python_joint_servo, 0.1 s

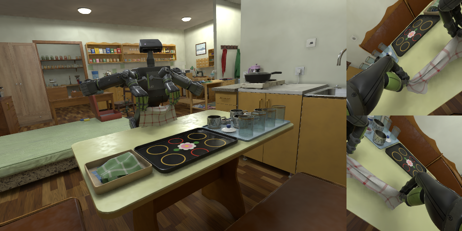R joints 68 69 -60 123 63 -71 40, 464 -261 131, 4 0 -100, 97 22 4, 0, tips 15 38 125, 20 51 126, 4 50 126, -12 47 122, -28 49 109. L joints 68 3 -64 107 30 -113 72, 445 -66 131, 4 0 -100, -100 7 -4, 0, tips 12 -37 124, 21 -47 124, 4 -50 125, -13 -47 122, -28 -49 109. Torso joints 289. Base. Camera 1462 -619 328, -85 47 -23, 50 87 -7
right.servo_j([1.178, 1.211, -1.039, 2.151, 1.103, -1.246, 0.702])
right.gripper.move(0.000)
right.move_thumb(0.015, 0.038, 0.125)
right.move_index(0.020, 0.051, 0.126)
right.move_middle(0.004, 0.050, 0.126)
right.move_ring(-0.012, 0.047, 0.122)
right.move_little(-0.028, 0.049, 0.109)
left.servo_j([1.179, 0.053, -1.123, 1.874, 0.530, -1.965, 1.251])
left.gripper.move(0.000)
left.move_thumb(0.012, -0.037, 0.124)
left.move_index(0.021, -0.047, 0.124)
left.move_middle(0.004, -0.050, 0.125)
left.move_ring(-0.013, -0.047, 0.122)
left.move_little(-0.028, -0.049, 0.109)
torso.move(0.289)
base.move(0.000, 0.000, 0.000)

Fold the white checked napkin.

right.servo_j([1.188, 1.219, -1.036, 2.166, 1.131, -1.276, 0.702])
right.move_thumb(0.017, 0.057, 0.118)
right.move_index(0.020, 0.041, 0.122)
right.move_middle(0.004, 0.045, 0.123)
left.servo_j([1.198, 0.056, -1.130, 1.883, 0.583, -1.980, 1.283])
left.move_thumb(0.016, -0.056, 0.117)
left.move_index(0.020, -0.038, 0.121)
left.move_middle(0.004, -0.047, 0.123)
left.move_ring(-0.013, -0.048, 0.122)
